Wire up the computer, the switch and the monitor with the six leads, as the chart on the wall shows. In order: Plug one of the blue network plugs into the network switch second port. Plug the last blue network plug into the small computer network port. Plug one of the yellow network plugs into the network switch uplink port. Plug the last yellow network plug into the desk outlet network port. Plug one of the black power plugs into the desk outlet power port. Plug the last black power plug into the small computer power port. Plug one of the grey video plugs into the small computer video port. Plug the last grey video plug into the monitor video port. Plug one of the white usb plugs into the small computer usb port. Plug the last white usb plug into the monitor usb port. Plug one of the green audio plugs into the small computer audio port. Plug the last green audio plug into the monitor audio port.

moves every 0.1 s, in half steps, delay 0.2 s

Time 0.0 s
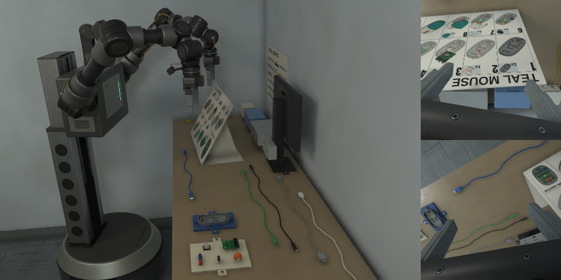C521 R479610620500600500514500599110e416540609 L497613735500600500514500599110e445541774

hold
R500496500 L500496500
R500486500e500486500 L500486500e500486500
R500470500e500470500 L500470500e501470502
R498456501e500456500 L498456501e501456502
R498446501e499452503 L498446501e498450497
R498442501e499450506 L498444501e497450495
R500448500e500452504 L500450500e498452497
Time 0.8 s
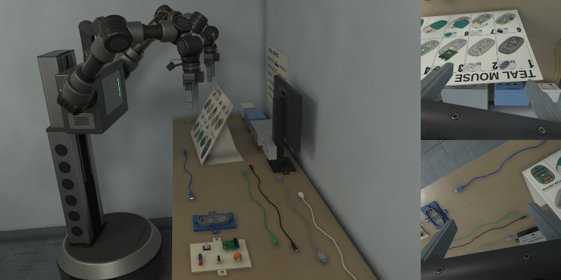C521 R479605620500600500514500599110e416535609 L497608735500600500514500599110e445536774

R500452500e499452503 L500452500e499454498
R500454500e500454500 L500454500e499454498
R500456500e500456500 L500454500e500456500
R500458500e502456499 L500456500e500456500
R500456500e502456499 L500456500e501456502
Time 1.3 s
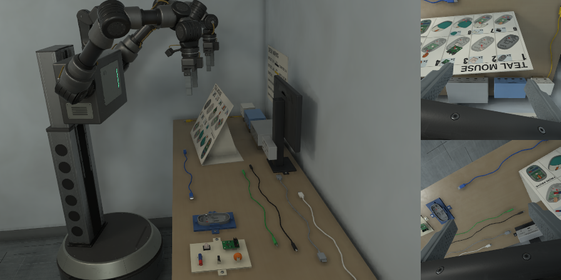C521 R479592620500600500514500599110e416523610 L497595735500600500514500599110e444524773

R500454500e500454500 L500456500e500454500
R500456500e499456498 L500456500e501456502
R500460500e501456497 L500458500e501458502
R500466500e502460492 L500466500e504460507
R500480500e502474492 L500482500e504474507
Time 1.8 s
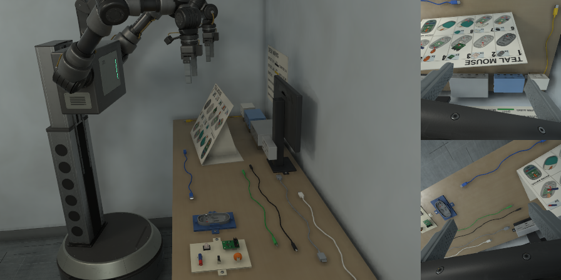C521 R479582620500600500514500599110e416512610 L497585735500600500514500599110e444513773

R500492500
hold
L500498500
hold
hold
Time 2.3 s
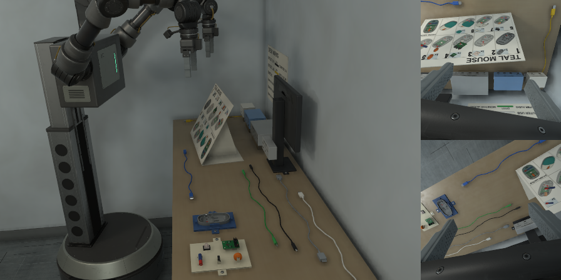C521 R479577620500600500514500599110e416507609 L497580735500600500514500599110e445507774

L488498496500506500490
L475498490500514500466
L455498481500526500500
L439500475500536500460
L419498466500546500464
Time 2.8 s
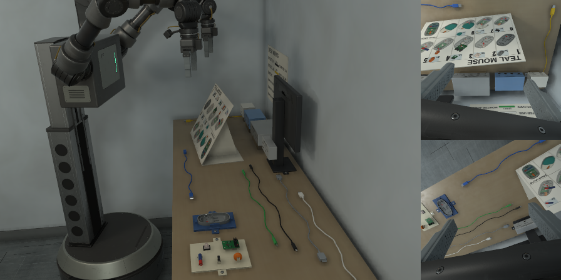C521 R479577620500600500514500599110e416506609 L495579735500600500518500598100e444507775

L404498461500554500460
L394498456500560500500e472476515
L390500453498564501481e470476509
L393500454498562501500
L403498459499556503500
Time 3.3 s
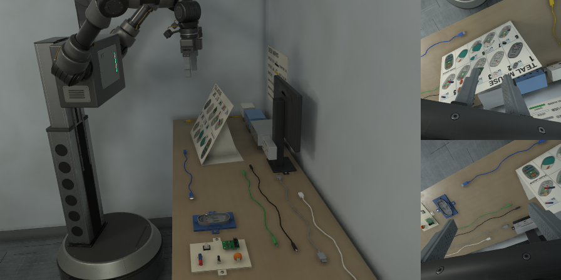C521 R479577620500600500514500599110e416506609 L474579726501600500556499583032e439502780

L424498470501544502500
L448500478499530503500
L474500488498516501500
hold
hold
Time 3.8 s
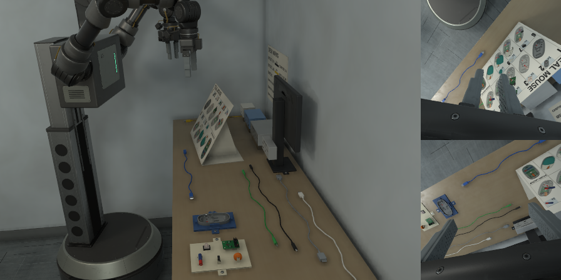C521 R479577620500600500514500599110e416507609 L453579718501600500585499553024e434498779

L500500500
hold
B500500498
B500500492
B500500483
